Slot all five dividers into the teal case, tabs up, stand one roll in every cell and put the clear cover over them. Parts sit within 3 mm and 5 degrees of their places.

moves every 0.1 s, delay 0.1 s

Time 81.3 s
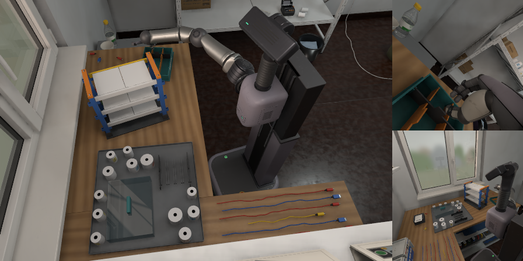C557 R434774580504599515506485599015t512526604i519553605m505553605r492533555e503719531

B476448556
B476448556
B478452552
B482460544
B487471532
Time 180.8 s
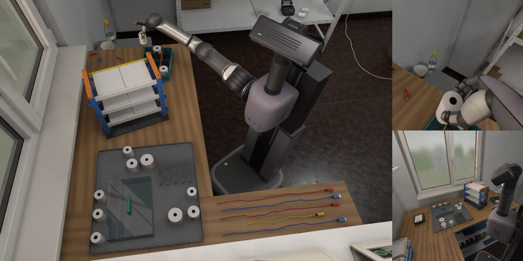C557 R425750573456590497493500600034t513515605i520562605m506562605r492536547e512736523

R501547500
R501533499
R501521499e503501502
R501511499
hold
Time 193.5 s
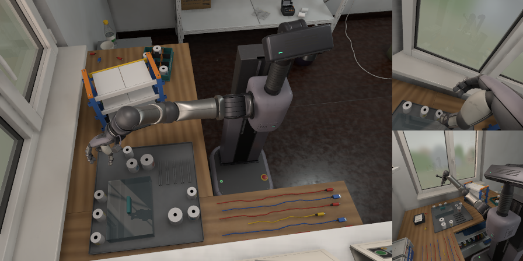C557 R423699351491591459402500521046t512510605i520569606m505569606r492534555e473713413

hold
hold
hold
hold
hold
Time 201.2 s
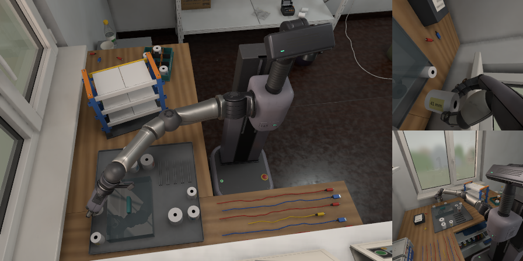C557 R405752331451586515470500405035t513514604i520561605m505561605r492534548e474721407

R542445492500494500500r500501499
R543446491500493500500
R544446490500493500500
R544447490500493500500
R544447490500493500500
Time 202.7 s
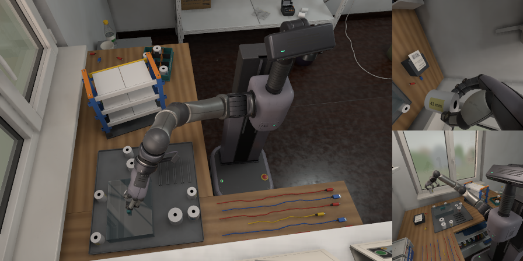C557 R453692319449586502496500400035t513513604i520561605m506561605r492536547e483700399

R504495500
hold
hold
hold
hold
B497500495
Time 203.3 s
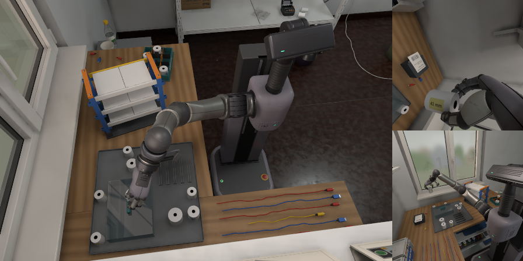C557 R455691319449586502497500400035t513513604i520561605m506561605r492536547e484698398

B492501485
B485502474
B479503463
B474504454
B470505446
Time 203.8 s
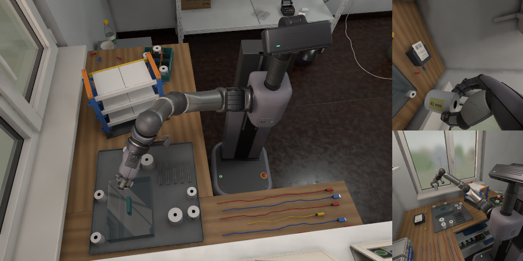C557 R443691338449586507488500401035t513513604i520561605m506561605r492536547e481698411

B466506438
B463507432
B460507427
B458508424
B457508422
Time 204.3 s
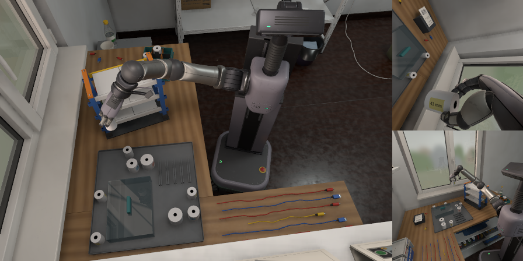C557 R422691395453586519463500407035t513513604i520561605m506561605r492536547e477698455

B457508421
B458508422
B459508425
B461507430
B465506435
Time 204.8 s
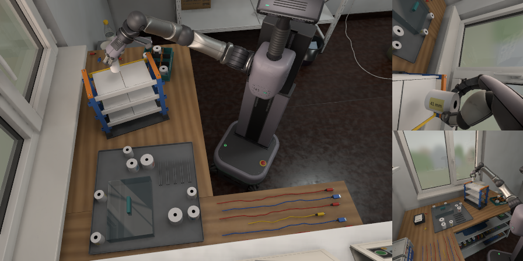C557 R417691466460586532438500422035t513513604i520561605m506561605r492536547e486698507

B469505442
B473504450
B477503459
B483503469
B489502479
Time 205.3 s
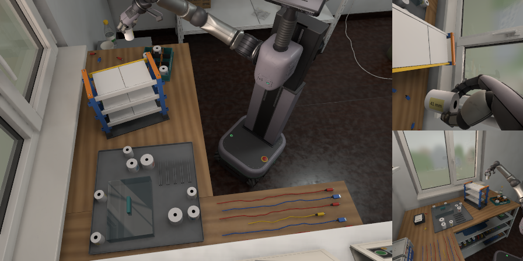C557 R425690513467586539424500435035t513513604i520561605m506561605r492536547e502698542

B494501490
hold
hold
hold
hold
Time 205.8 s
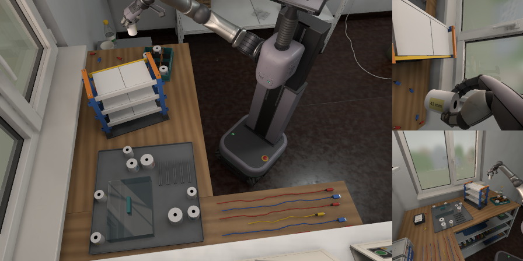C557 R427691518468586540422500437035t513513604i520561605m506561605r492536547e506698548

hold
R502505507
R501514514
R501525527
R500534536
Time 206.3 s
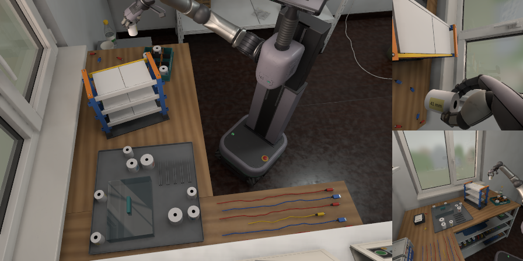C557 R427693521468586540422500437035t513513604i520561605m506561605r492536547e506700550

R501540542
R501543544500499500500
R501545545
R501545546
R501545546
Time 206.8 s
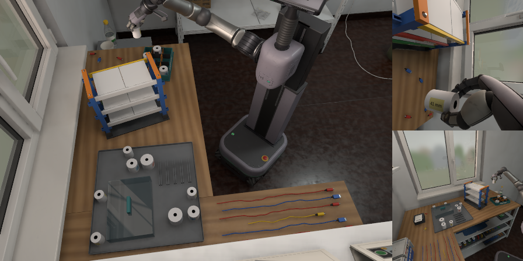C557 R426711539468586540423500437035t513513604i520561605m506561605r492536547e509714565

R501545546
R501545546
R501545547500499500500t500518497i500492499r500501500
R501545547
R501545546
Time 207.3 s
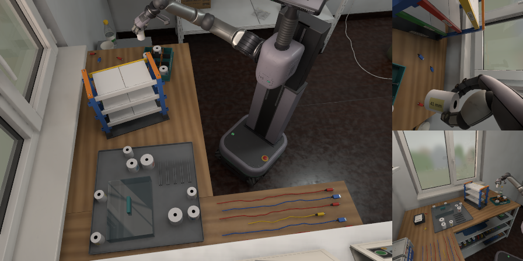C557 R426730559467586540423500436035t512513604i521561605m506561605r492536547e516729575

R500545546
R500546545
R500547545
R501548543
R501550538
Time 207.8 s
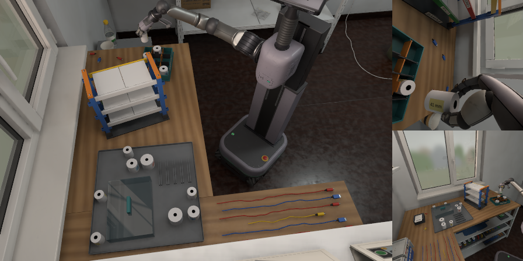C557 R426750578467586539423500436035t512513604i521560606m506561605r492537547e524739580

R501551532
R501548520
R501541510t502518496m499491497
R501530503500499500500
R501520500
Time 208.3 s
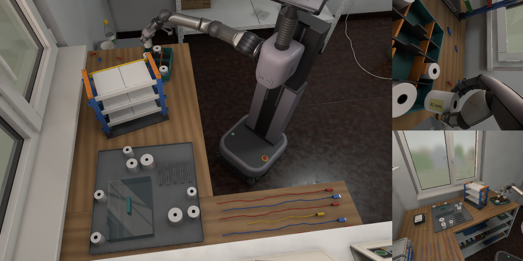C557 R426770589467586539423500436035t512513604i521560606m506561605r492537547e529745582

hold
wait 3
R500499499
hold
R500499498t503518497i498492498
R499499497499500500500
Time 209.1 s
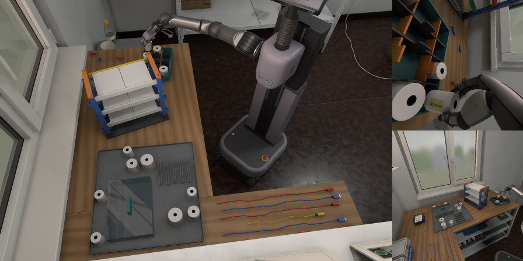C557 R426774589467586539424500435035t512514604i521560606m505561605r492537547e529746582

R499500496
R499501497499500499500
R500503498
R501505498
R501506498
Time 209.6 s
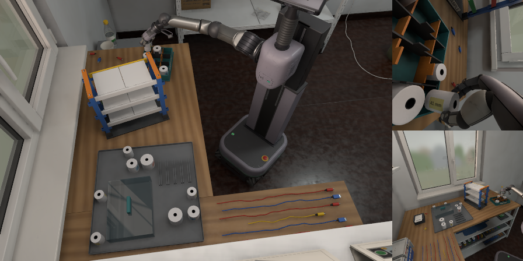C557 R425775588468587538424500435035t514513604i520561606m505561605r492537547e529746582

R501506499t500518497
R501506499
R501506499
R501506499
R501506499
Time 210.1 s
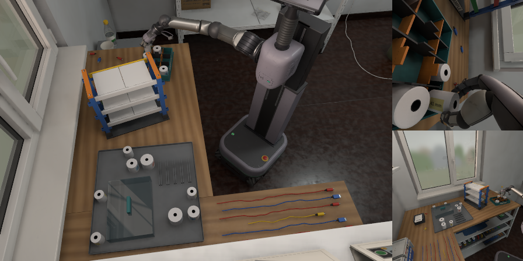C557 R425778588468587538424500435035t513513605i520561606m505561605r492537547e529747582

R501506499
R501506499
R501507499
R501507499
R501506499
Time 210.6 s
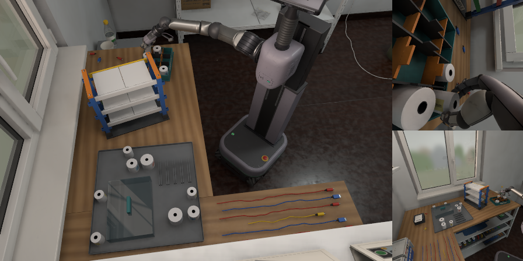C557 R425781588468587538424500435035t513513605i520561606m505561605r492537547e529747582

R501506499
R500506499
R500506499t500518496m500491498
R500506499
R501506499
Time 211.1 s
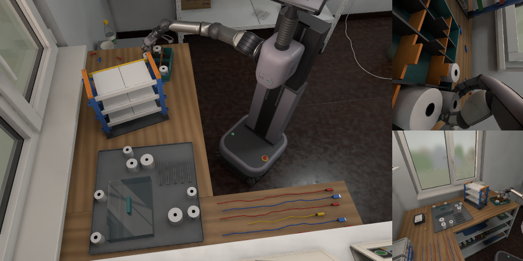C557 R425784588468587538424500435035t513513605i520561606m505561605r492537547e530748581

R501504499
hold
hold
R500500499t501515498i500494499m500493498
R500499499t500506499i500498499m500497499
Rt500499500i500501500m500501500
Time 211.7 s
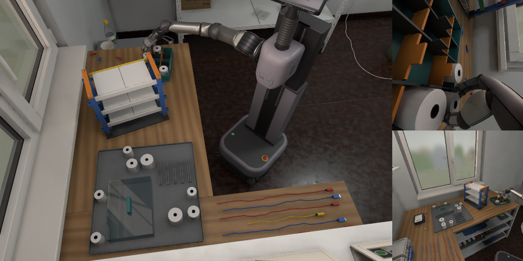C557 R426785588468587538424500435035t512513604i520561605m505561605r492537547e530748581

Rt500498500i500502500m500502500
Rt500497500i500503500m500503500
Rt500497500i500504500m500504500
Rt501496500i500507500m500506500r500498503
R501497499t501499500r500499504
R501489499r500499504e499501499
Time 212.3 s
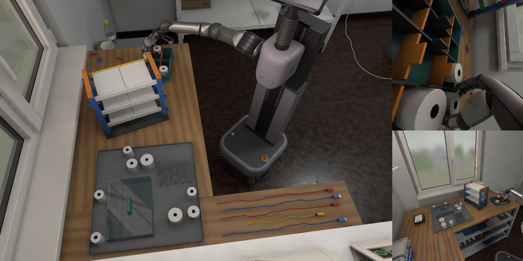C557 R425786588468587538424500435045t512509604i520566605m505567606r492536548e530748581

R501478499t500501500i499501500r500499505
R501463496t500501500
R501451491500499500500r500499503
R502443483500497500500r500500502
R502441475500495500500
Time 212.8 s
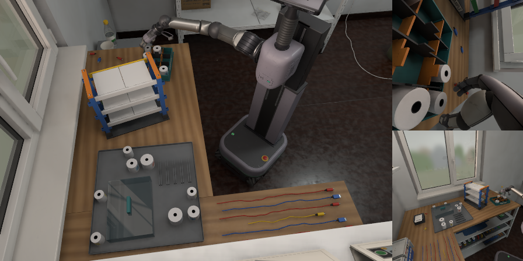C557 R425775587468587538424500435048t513509604i520569605m505569605r492534554e529746582

R503440469500494500500e489485497
R503442466500494500500e486486494
R503442465500494500500
R502444464500494500500
R502444463500493500500
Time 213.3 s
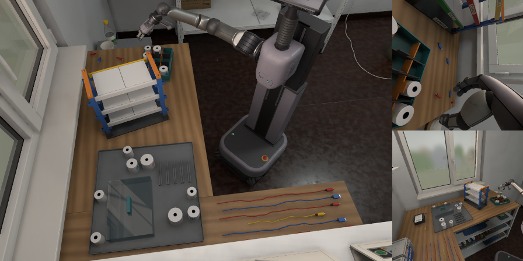C557 R426751575465587535429500429047t513509604i519569605m505569605r492534555e525740581

R502445463500493500500
R502445463501493500500
R503445463501493500500
R503445463500493500500
R503445463500493500500
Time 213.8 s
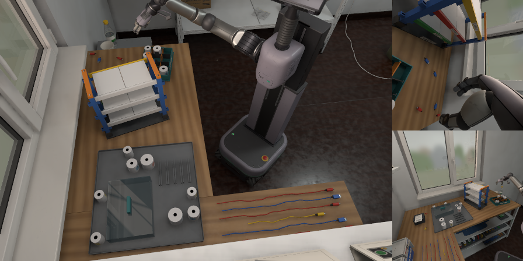C557 R427728560461587532437500422047t513509604i519569605m505569605r492534555e517729576

R502445463500493500500
R502447464500493500500
R502453468500494500500
R502461474500496500500
R502472481500497500500
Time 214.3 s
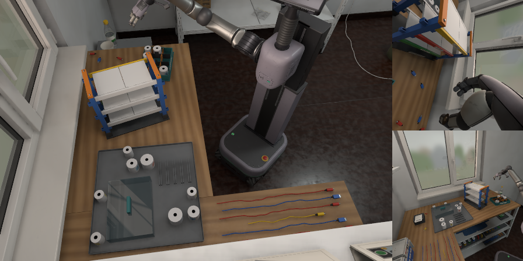C557 R427706545459587527445500416047t513509604i519569605m505569605r492534555e510715567

R502481488
R501490493
hold
hold
R501499499
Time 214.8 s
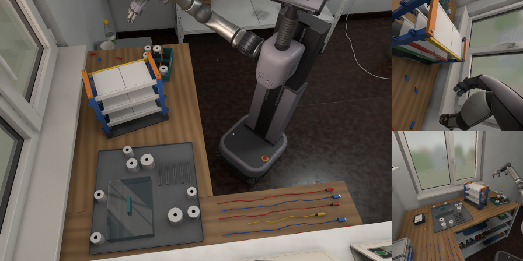C557 R428698540458587526447500415047t513509604i519569605m505569605r492534555e509708562

hold
hold
B502501504
B509505515
B519510530
B528515544
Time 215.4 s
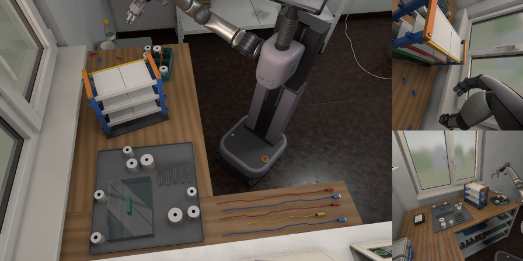C557 R426698533457587524450500413047t513509604i519569605m505569605r492534555e508708559

B535519556
B540523565
B543524570
B542524570
B540523566
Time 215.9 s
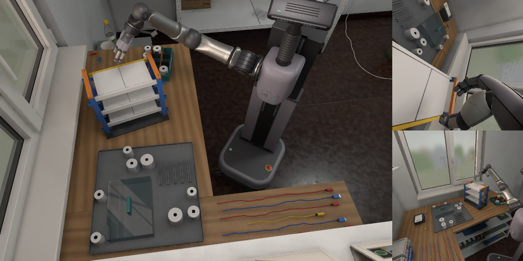C557 R421698466453587515471500404047t513509604i519569605m505569605r492534555e495708515

B535521558
B529516547
B520511534
B511506519
B505500509
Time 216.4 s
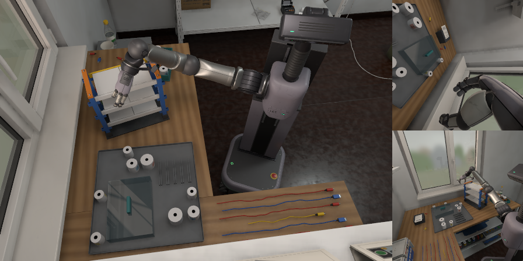C557 R429698415451587506489501401047t513509604i519569605m505569605r492534555e492708472

B508494514
B517489528
B528484544
B536480556
B541478565
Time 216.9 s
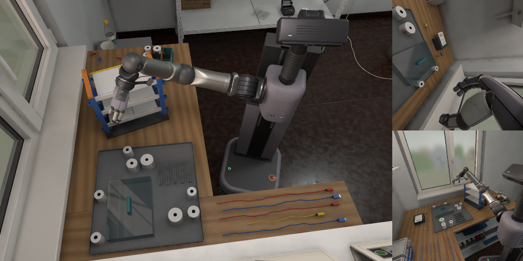C557 R427698391450587500499500400047t513509604i519569605m505569605r492534555e487708456

B543477569
B543477570
B541479566
B536481559
B529484548
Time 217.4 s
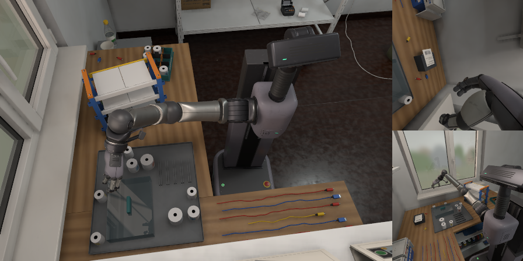C557 R434699329452587488525500403047t513509604i519569605m505569605r492534555e475708408

B521488535
B512493520
hold
hold
hold
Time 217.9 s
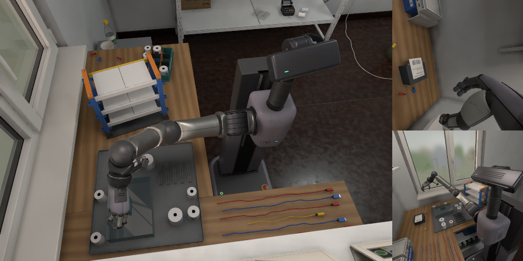C557 R441698308453587484533500406047t513509604i519569605m505569605r492534555e475708386

hold
hold
hold
hold
hold
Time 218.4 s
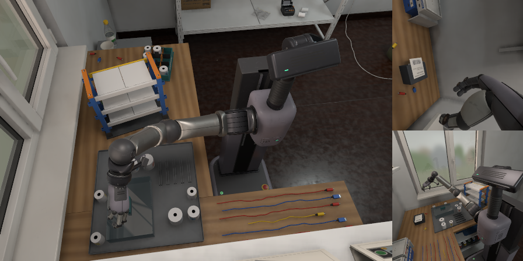C557 R441698309453587484533500406047t513509604i519569605m505569605r492534555e475708386

R497508500500502500500t500498500i500502500m500502500
R491518500500504500500
R483532500500508500500
R476543501500511500500
R472551501500512501500
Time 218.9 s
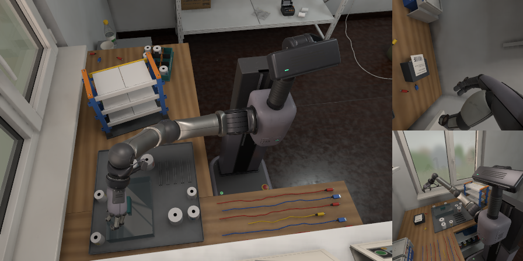C557 R437705309452587486528500404051t512508604i520571605m505571605r492534555e473711388

R471555501500513501500
R470556500500514501500
R470556500499514501500
R469556500499514501500
R469557501500513501500
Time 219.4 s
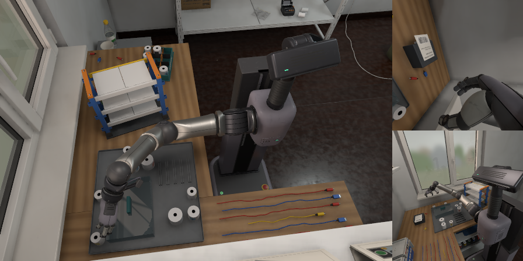C557 R424728309450586496508500400051t512507604i520571605m505571605r492534555e471721393

R469557501500513500500
R470557501500513500500
R470557500500513501500
R471557500500513501500
R472557500500513501500
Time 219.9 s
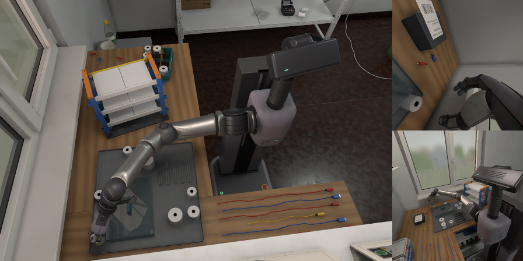C557 R411753309450586506489501401051t512507604i520571605m505571605r492534555e470725394

R475555501499512501500
R480549501499509501500
R486541501499506501500
R493529501
R498519501
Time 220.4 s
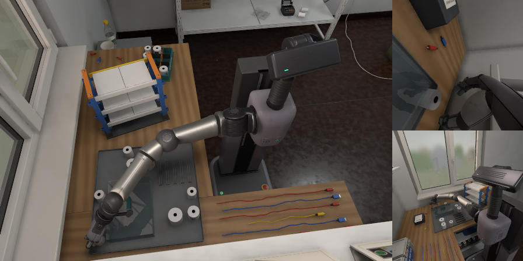C557 R401774310450586513475500403051t512507604i520571605m505571605r492534555e473724386

hold
hold
R501500501
hold
hold
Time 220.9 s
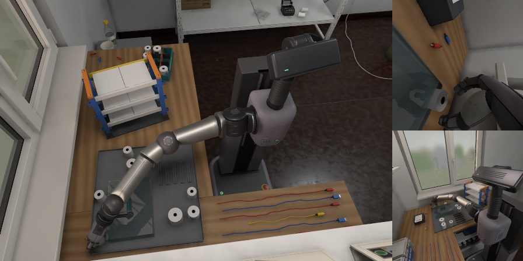C557 R401778310450586513475500403051t512507604i520571605m505571605r492534555e473725384

hold
R502503500
R502509500
R501515500
R501517499
R501514500501500500500
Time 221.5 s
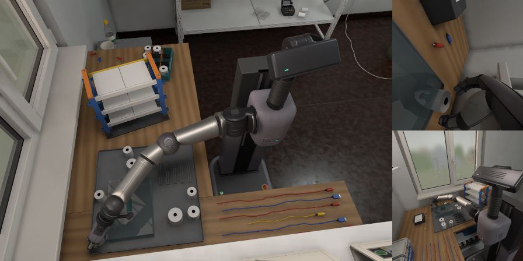C557 R401781310450586513475500403051t512507604i520571605m505571605r492534555e474726382

R501510500
hold
hold
hold
hold
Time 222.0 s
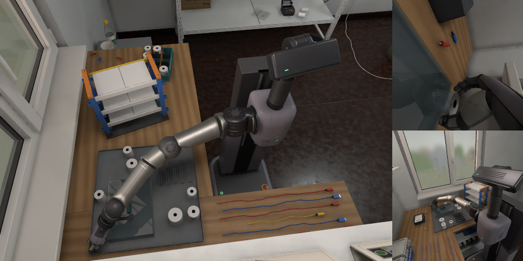C557 R401785309450586513475501403051t512507604i520571605m505571605r492534555e475727380

R501499501t500505500i500496500m500496500
R501500501m500495500
Rt500505500i500495500m500495500
Rt500504500i500495500m500495500
Rt500504500i500495500m500495500
Rt500504500i500495500m500495500
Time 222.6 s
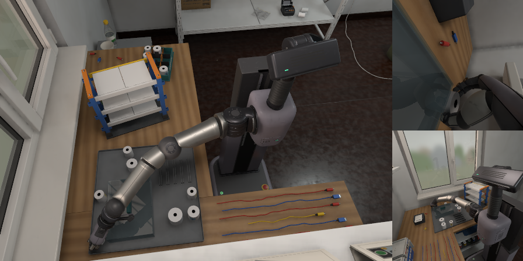C557 R400786309450586514475501403040t513513604i520566605m505566605r492534555e475727379

Rt500499500i500499500m500499500
R502499501t500506499i500497499m500497499r500500499
Rt501514498i500495499m500495498r500500497
Rt501519496i500493498m500492497
Ri499493499
R502497501i499491499m499491498r500500498
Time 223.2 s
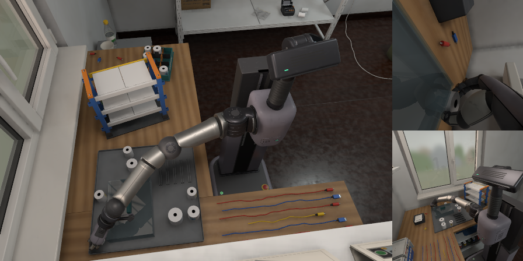C557 R401786309450586513475501403035t513515604i520563605m506563605r492534553e475727379

R502489501r500500498
R502478501r500500498
R502462501r500500498
R502449501
R504440502i499491498r500500498
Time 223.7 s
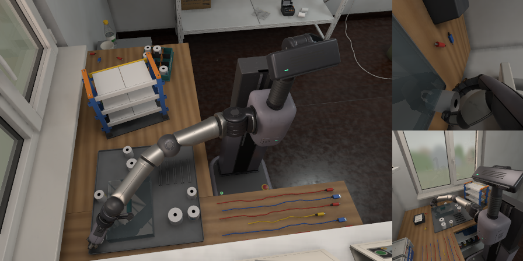C557 R401780309450586514475501403035t513515604i520563606m505563605r492534550e474725382

R506436504
R511435507
R515435511r500501499
R519436514
R520437515
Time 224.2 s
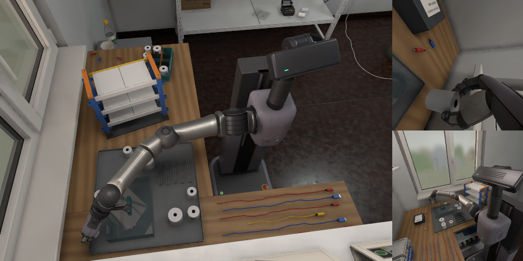C557 R403755311450586513475501403035t513515604i520562605m505562605r492534548e472722389

R521437515r499501499
R522438515
R523438516
R523439516
R523439516
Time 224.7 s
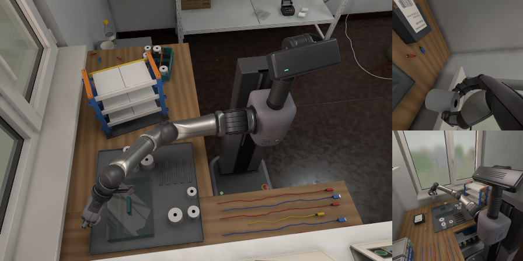C557 R412729317450586513475500403035t513515604i520562605m505562605r491536547e471721393

R523439515
R523439515e506477490
R522440515
R520449513
R516457510
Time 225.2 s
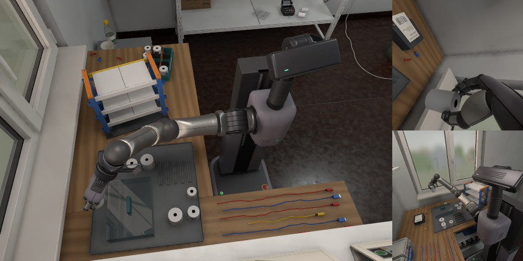C557 R421703324450586513475500403035t513515604i520562605m505562605r491536547e472713390

R512469508
R508479505
R505489503
hold
hold
